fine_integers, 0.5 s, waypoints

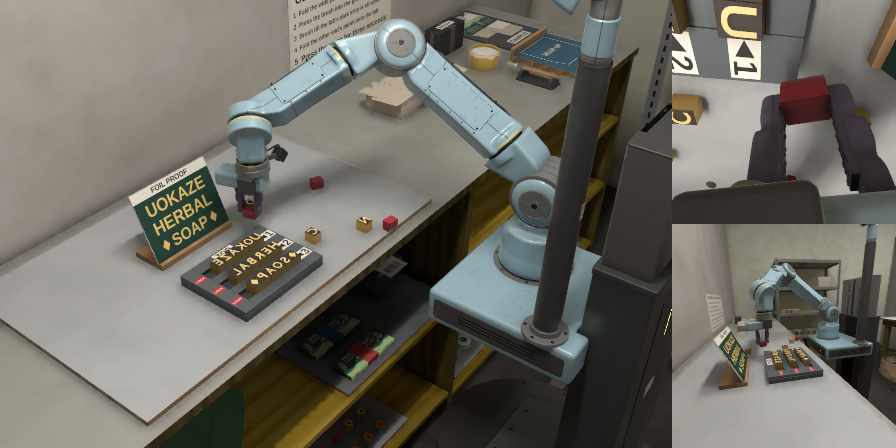R 534 337 89, 0 0 -100, 95 32 0, 26. Camera -496 1366 1064, 51 -64 -57, -78 -62 0
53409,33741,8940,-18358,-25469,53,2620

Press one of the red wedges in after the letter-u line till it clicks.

50482,45464,8940,-21196,-23169,-14,0
